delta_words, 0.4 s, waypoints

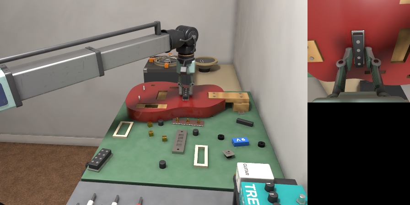R 110 454 1034, 0 100 0, -99 0 15, 28. Base. Camera 526, -2 44 90, 100 5 0

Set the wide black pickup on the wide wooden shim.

R left 25 up 27 near 29 cw 1
